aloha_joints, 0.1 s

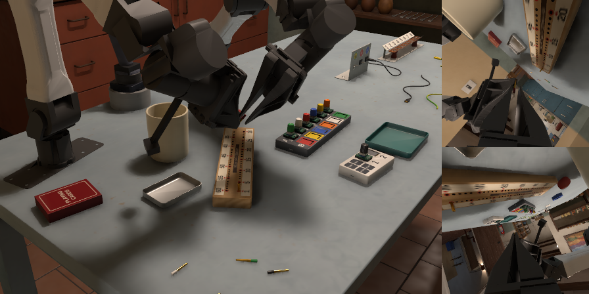R joints -4 -3 125 26 34 -38, 388 -195 110, 35 81 -47, -84 50 22, 2. L joints 40 55 43 41 32 -12, 403 -172 119, -28 -87 -41, 87 -5 -50, 13. Camera 720 -833 441, -43 77 -46, 87 49 0
[0.702, 0.963, 0.756, 0.722, 0.564, -0.208, 0.17, -0.064, -0.048, 2.175, 0.448, 0.595, -0.665, 0.02]

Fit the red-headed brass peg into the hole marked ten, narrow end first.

[0.702, 0.962, 0.754, 0.727, 0.561, -0.209, 0.00, -0.064, -0.048, 2.175, 0.446, 0.594, -0.665, 0.00]
